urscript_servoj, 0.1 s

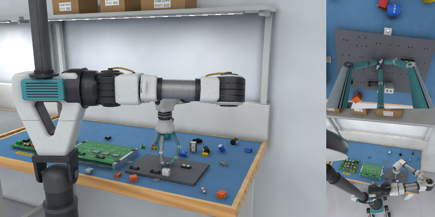R joints 88 95 -103 130 -101 78 -10, 287 -366 26, 0 0 -100, -70 -71 0, 26, tips 0 -19 200, 17 10 199, -17 10 199. Torso joints 375. Base. Camera -1000 -470 599, 97 8 -25, 8 -100 -2
servoj([1.5359, 1.6593, -1.7901, 2.2614, -1.7577, 1.3555, -0.1735])
rq_move(217)
set_thumb([0.000, -0.019, 0.200])
set_index([0.017, 0.010, 0.199])
set_middle([-0.017, 0.010, 0.199])
set_torso([0.375])
set_base([0.000, 0.000, 0.0000])

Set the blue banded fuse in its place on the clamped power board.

servoj([1.5281, 1.6554, -1.7954, 2.2564, -1.7645, 1.3437, -0.1728])
set_thumb([0.000, -0.020, 0.200])
set_middle([-0.017, 0.009, 0.199])
set_base([0.000, 0.000, 0.0001])
